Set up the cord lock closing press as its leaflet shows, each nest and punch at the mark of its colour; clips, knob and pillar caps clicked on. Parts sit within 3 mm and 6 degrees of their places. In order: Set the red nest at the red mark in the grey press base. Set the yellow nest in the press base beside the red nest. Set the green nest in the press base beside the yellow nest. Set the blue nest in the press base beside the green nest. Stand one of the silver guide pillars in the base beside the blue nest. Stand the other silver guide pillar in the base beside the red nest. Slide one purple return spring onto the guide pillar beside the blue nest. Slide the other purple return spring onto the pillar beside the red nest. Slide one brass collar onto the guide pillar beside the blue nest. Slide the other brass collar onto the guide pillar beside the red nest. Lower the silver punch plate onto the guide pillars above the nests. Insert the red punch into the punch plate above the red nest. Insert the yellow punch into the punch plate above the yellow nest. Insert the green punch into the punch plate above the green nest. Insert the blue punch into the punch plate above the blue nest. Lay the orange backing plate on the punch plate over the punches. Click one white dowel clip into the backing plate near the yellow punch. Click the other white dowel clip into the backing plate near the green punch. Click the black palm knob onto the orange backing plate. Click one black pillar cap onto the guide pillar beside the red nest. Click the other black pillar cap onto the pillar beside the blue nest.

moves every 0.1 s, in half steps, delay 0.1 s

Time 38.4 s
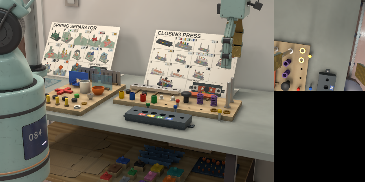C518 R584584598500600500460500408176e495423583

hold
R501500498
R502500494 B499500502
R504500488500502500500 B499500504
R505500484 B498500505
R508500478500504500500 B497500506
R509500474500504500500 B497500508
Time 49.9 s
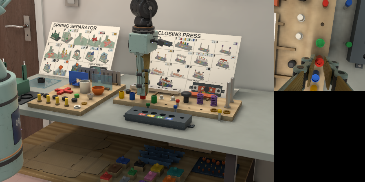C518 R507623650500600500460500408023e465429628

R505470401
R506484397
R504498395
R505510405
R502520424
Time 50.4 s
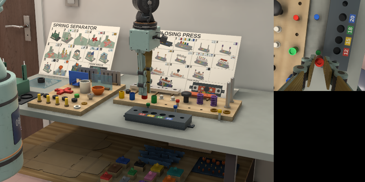C518 R508618624500600502460502409023e467424609

R502526450
R502526474
R501520490
hold
R500502500
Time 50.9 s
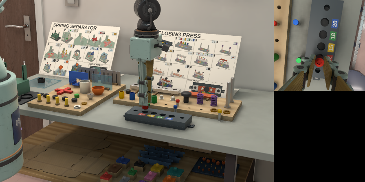C518 R509624615499600500460500409023e472427606

hold
hold
R500506500
R500512500
R500516500
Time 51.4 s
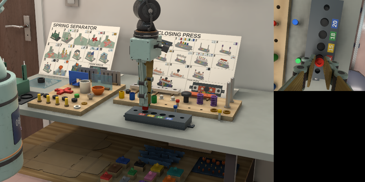C518 R509624615500600500460500409023e473428606

R500516500
R500516500
R498518500
R498518500
R500516500500500498500
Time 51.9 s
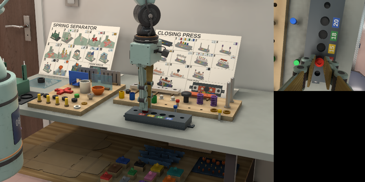C518 R508629615500600500460500409023e476432607

R500510500
hold
R500500500
hold
R500500500500500500511
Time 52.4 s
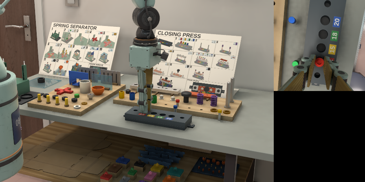C518 R509631615500600500460500409023e477432607

hold
hold
hold
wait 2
R500498500
R498482502
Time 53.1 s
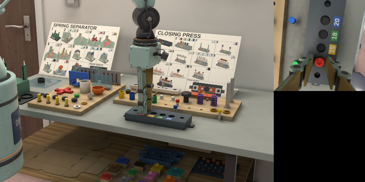C518 R508631615500600500460500409034e477432607

R495466510
R481452536
R467452565500500502503
R457460588
R451472598
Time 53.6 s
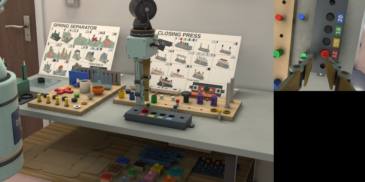C518 R503621624500600500459500409034e465424614

R450484602
R448490602
R450498602
R451504600
R458514585
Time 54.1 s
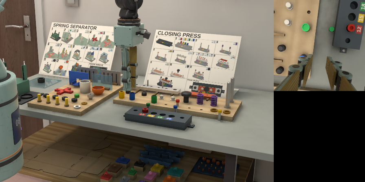C518 R490617651501600499459499409037e454422633

R467522567
R479526542504500502500
R488524523
R495514508
hold
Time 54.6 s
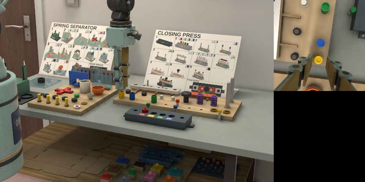C518 R484623663500600499459499409037e453426642

hold
hold
R502510500
R502520500
R500524500
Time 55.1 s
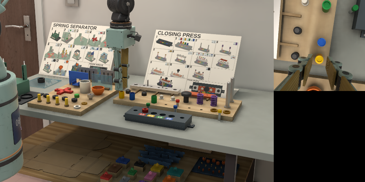C518 R484624663500600500459500409037e455428643

R500522500
R500516500
R500512502
R498506500
R500502500
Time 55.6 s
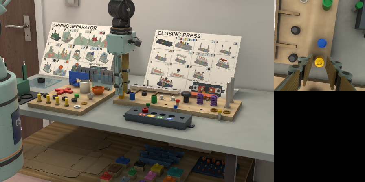C518 R484629663500600500459500409037e458430645

hold
R500498500500500500477
hold
R500500500
hold
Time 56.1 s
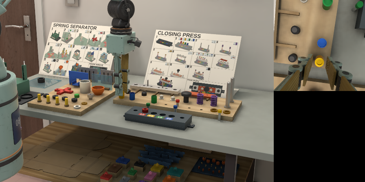C518 R484629663500600500459500409034e458430645

hold
hold
R500498500
R500482500
R502464496
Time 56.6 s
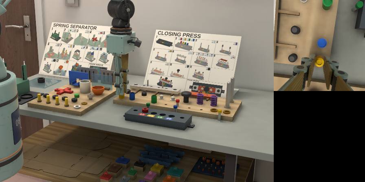C518 R484628663500600500459500409023e457429644

R512444477
R529436456
R545448430
R556468414
R561488405
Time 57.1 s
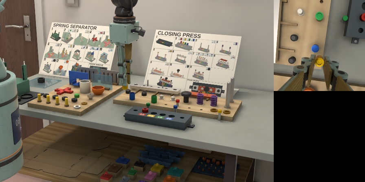C518 R491615653500600501460501409023e454420628

R559496401
R561506403
R561512403
R559520405
R555526410
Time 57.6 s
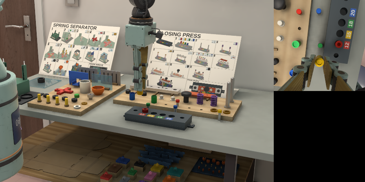C518 R507615627499600502459501409023e465422610

R548530422
R538532439
R523530462
R511526481
R504516494
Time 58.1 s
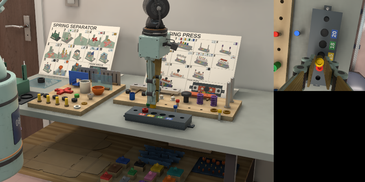C518 R517622611499600501459501409023e474429602

hold
hold
R500508500
R500514498
R500516500
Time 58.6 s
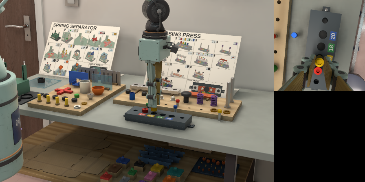C518 R517625611500600500460500409023e476430603

R500516500
R500516500
R500518500
R500516500
R500516500
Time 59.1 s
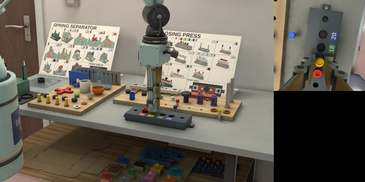C518 R517629611500600500459500409023e479433603

R500510500
R500504500
hold
hold
R500500500500500500511
hold
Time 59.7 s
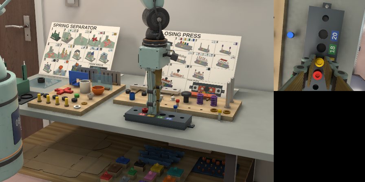C518 R517631611500600500459500409023e480434604

hold
hold
R500492500
R500478502
R499462518
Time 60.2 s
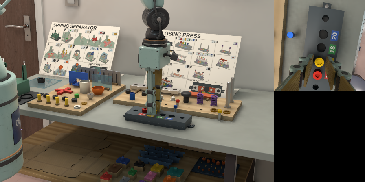C518 R517630611500600500459500409034e478433603

R501452546
R504454574500500500503
R505468592
R506484602
R504496602
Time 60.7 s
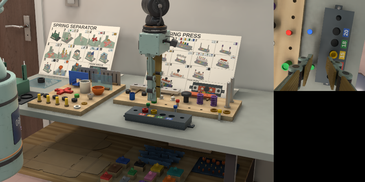C518 R518619627500600500459500409037e470428615

R503504592
R504512576
R502516554
R500518532
R499516514
